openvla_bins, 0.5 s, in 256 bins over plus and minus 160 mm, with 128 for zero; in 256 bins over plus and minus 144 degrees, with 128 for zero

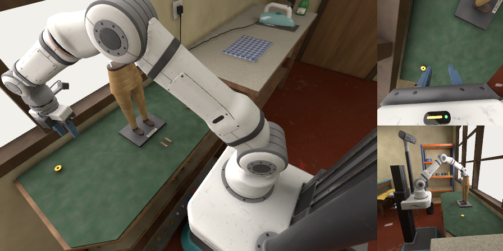R -429 26 654, 3 66 75, 99 11 -13, 42. Base. Camera 1443, -2 -66 -75

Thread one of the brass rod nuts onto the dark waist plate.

69 193 156 128 119 118 97 128 128 128
